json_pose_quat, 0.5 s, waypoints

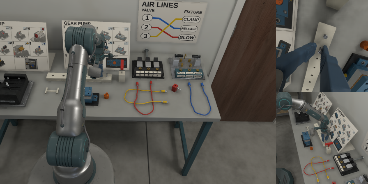R 666 149 899, 0 0 -100, -95 -30 0, 17. Camera -329 -312 1928, 66 14 -73, 27 -96 6
{"arm": {"position": [0.666, 0.149, 0.899], "rotation": [0.002, 0.806, -0.592, 0.000], "gripper": 0.017}}

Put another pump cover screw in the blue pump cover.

{"arm": {"position": [0.666, 0.149, 0.900], "gripper": 0.000}}
